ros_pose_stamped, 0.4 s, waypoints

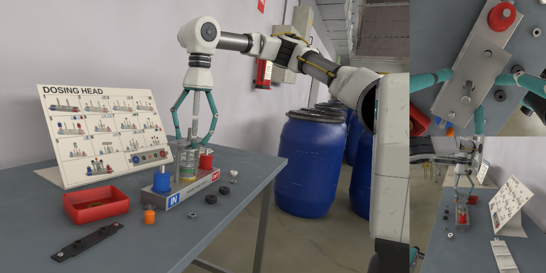R 510 -56 145, 0 0 -100, -100 -2 0, 60, tips 0 -46 199, 26 17 198, -26 18 199. Base. Camera 113 584 308, 48 -85 -19, -86 -51 9
pose: {position: {x: 0.5102, y: -0.0558, z: 0.1445}, orientation: {x: 0.716, y: -0.698, z: 0.000, w: 0.000}}
gripper: {position: 0.0598}
thumb: {thumb_x: 0.0000, thumb_y: -0.0456, thumb_z: 0.1994}
index: {index_x: 0.0263, index_y: 0.0173, index_z: 0.1983}
middle: {middle_x: -0.0265, middle_y: 0.0177, middle_z: 0.1986}
base: {forward: 0.0000, left: 0.0000, turn_left: 0.000}

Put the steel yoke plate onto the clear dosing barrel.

pose: {position: {x: 0.5096, y: -0.0556, z: 0.1398}, orientation: {x: 0.716, y: -0.698, z: 0.000, w: -0.001}}
gripper: {position: 0.0447}
thumb: {thumb_x: 0.0000, thumb_y: -0.0217, thumb_z: 0.1961}
index: {index_x: 0.0248, index_y: 0.0026, index_z: 0.1963}
middle: {middle_x: -0.0242, middle_y: 0.0020, middle_z: 0.1964}
base: {forward: 0.0000, left: -0.0001, turn_left: 0.000}
